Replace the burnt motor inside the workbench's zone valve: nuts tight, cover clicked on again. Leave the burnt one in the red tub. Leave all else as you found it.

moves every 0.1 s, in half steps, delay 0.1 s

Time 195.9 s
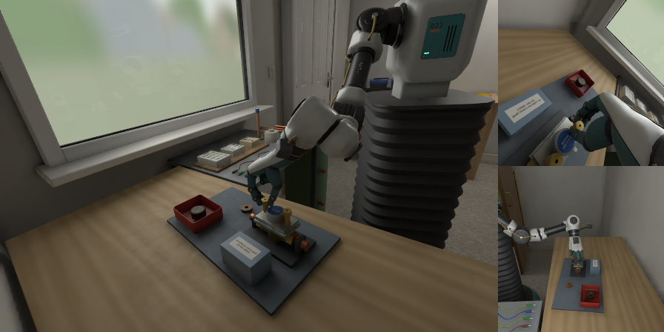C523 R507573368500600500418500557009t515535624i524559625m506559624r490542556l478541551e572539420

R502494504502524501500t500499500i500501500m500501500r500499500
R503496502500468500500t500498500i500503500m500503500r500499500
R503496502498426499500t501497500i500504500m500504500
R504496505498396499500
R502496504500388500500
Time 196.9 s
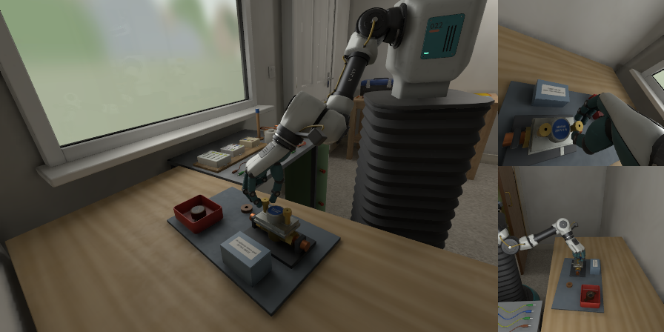C523 R507573368500600501405500470019t516530624i524564625m506564625r490541560l478540554e568549443

R503496502498384499500r500500504l500500502
R502496501498388499500l500500502
R500496500499394497500r500500502
R499496502499400497500l501500502
R500494500499402497500
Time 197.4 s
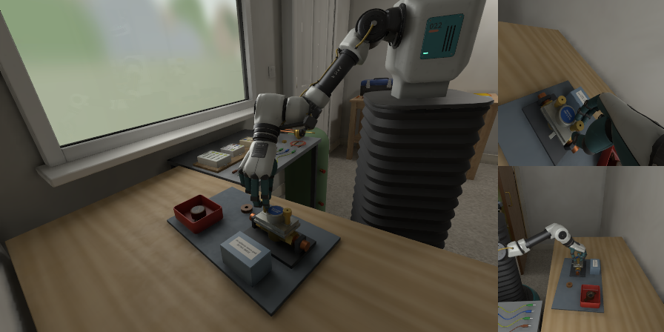C523 R508573369499600501471501404020t515529624i524564625m506564625r490540565l478539558e550540461

R500496500499404497500
R498494499499402497500
R500496500499402497500t500501500i500498500m501499500
R503494499498424499500t500504500i500496500m501496500
R504494500500460500500i500495500
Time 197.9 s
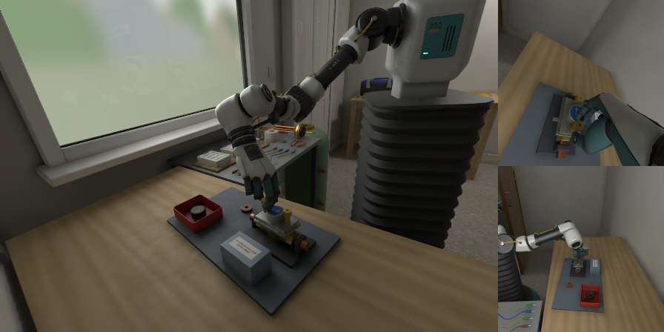C523 R507573369500600501551501414020t515529624i524564625m506564625r490541566l479539559e543530448

Rt500504500i500495500m500496500
R502496504500498500500t500499500i500495500m500496500
Rt501501500i500499500m499500500
Rt501509497i499496498m499496498r500500498l500500499
Rt502517495i498493497m499493497r500500497l500500497
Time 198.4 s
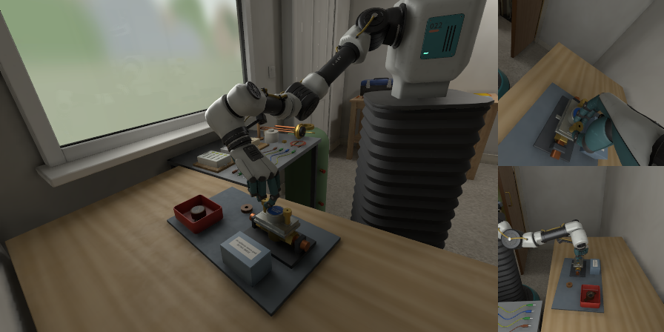C523 R507572368500600500566500425013t515532624i524559626m507560625r490541566l479539559e543527442

R503496502500512500500t501514495l501500497
R503496502501548503500t501511497m500494498r500500497
R503496502501582503500r500500497l501501497
R503496502499598502500t501512496i499492497
R503496502498598499500t501514495m500493497r500500497l500500498
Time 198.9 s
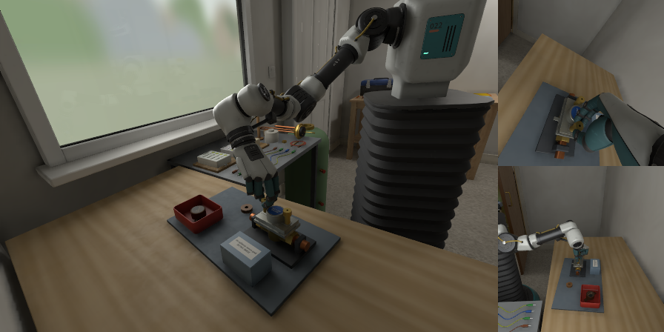C523 R507572368499600501542501409010t515534624i523559625m506559625r490540562l479539556e543531451

R503496502498598499500t502516495i498491497m500492496l500500498
R504496500499600502500t502516494i498490497m500491496r500501497
R504496500501602503500l500501498
R503496499502608501500r500501498
R503496499500614500500
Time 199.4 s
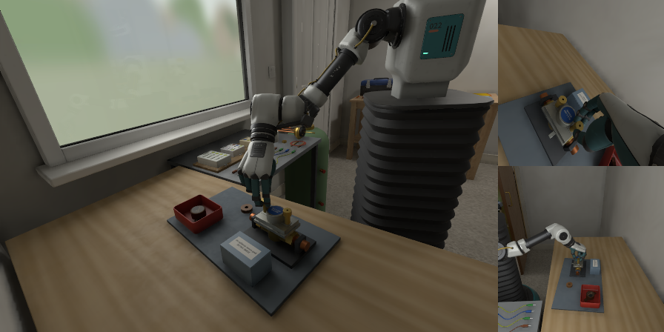C523 R507572368500600500451500413009t514535623i524559625m506559625r490541558l479540552e555544458

R502496501502618501500t503516494r499501499l500501499
R502496501502618501500
R502496501503620502500i498491496m499492496r500501499
R503496499502616501500t502516495r500501499l500501500
R502496501502616501500i498492497
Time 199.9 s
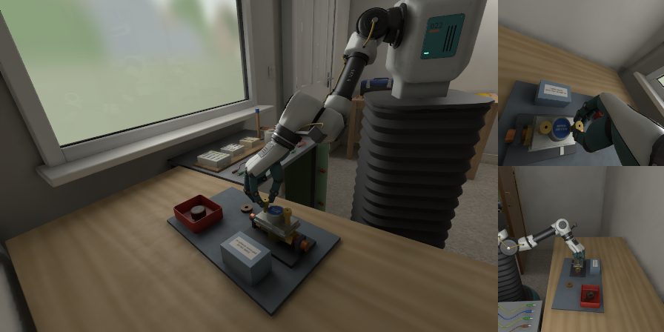C523 R507573368501600500401501484009t515534624i524558625m506559625r490542557l478541551e569549439

R502496501502616501500t502512497i498494498m500495498
R502496501502612501500
R503496502502600501500t501509498i499496499m500497499
R503496502502566501500t500503499i500498499m500499499
R503496502500520500500t500499500i500501500m500501500
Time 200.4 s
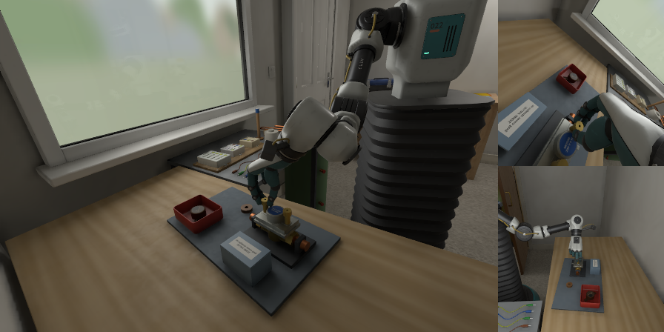C523 R507572368500600500430500571010t515534624i524559625m506559625r490543556l478542551e572534415

R502496504500462500500t500497500i500503500m500502500
R502496504500420500500t500496500i500503500m500503500
R502498504500396500500
R503496502498388499500
R503496502498386499500i500502500m500501500r500500503l500500502
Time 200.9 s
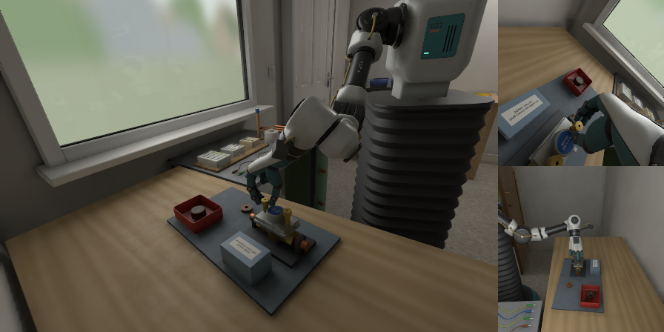C523 R507573368501600501407500536018t514530624i524562625m506563625r490543556l478542551e572544428

R503496502499384502500m500501500r500499504l501498505
R501498503499384502500m500501500l500498503
R501496503500382500500t501500500m500501500r500497504l501498505
R502496501498384499500r500498504
R502496501498384499500i499501500l501499504
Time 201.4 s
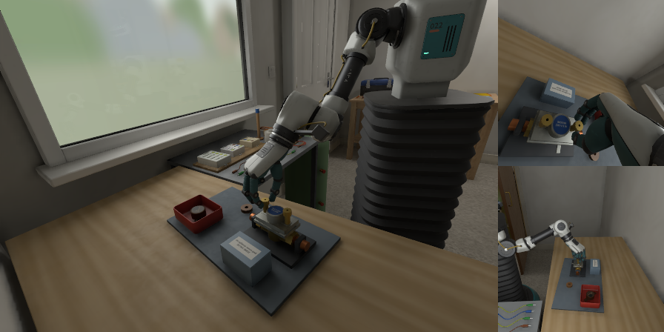C523 R507573369500600501413500450020t515529624i524564625m506564625r490541561l478540555e564549449

R502496501499390497500r500500502l500500502
R502494501499394497500r500500502
R500496500499400497500r500500502
R500496500498402499500
R498496499499402497500
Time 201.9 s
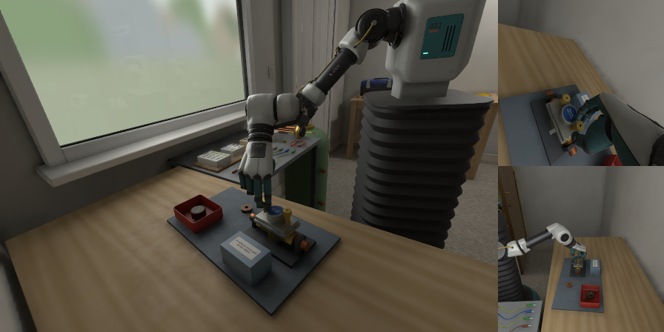C523 R508573369499600501489501401020t515529624i523565625m506564625r490540565l478539559e547537461

R497496501501402498500
R500496500499404497500t500503500i500497500m500497500
R504494500498428499500t500504500i500496500m500496500
R506494499498464499500t500504500i500496500m500496500
Rt500504500i500495500m500496500
